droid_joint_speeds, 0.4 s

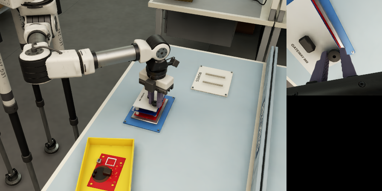R joints 46 98 -88 103 -82 90 -33, 736 50 85, 0 0 -100, 100 0 0, 23. Torso joints 636. Base. Camera 1214 -690 837, -45 63 -63, 81 59 1

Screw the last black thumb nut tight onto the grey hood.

[0.00, 0.07, -0.06, 0.00, 0.06, -0.07, 2.05, 1.00, 0.000, 0.000, 0.000, 0.000]
